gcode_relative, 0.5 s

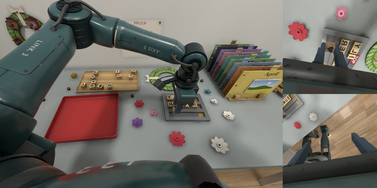R 318 -269 1135, 0 0 -100, 0 -100 0, 110. L 431 11 861, 1 0 -100, 94 35 1, 23. Base. Head 21 46. Camera 105 29 1238, 65 25 -71, 36 -93 0

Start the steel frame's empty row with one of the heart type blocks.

T2 G91 G1 X-2.4 Y9.4 Z-26.3 A0.5 B0.2 C0.4 S17.0
